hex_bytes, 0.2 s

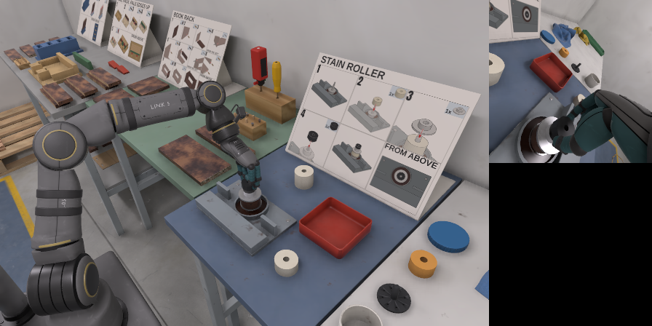R -37 534 634, 0 100 0, 61 0 -79, 18, tips 13 18 105, 13 60 105, 5 37 60. Base. Camera 630, -5 60 80, 100 9 0

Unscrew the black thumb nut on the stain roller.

80180D7EF8017FD30FF648008008008008008008008017EB800800800
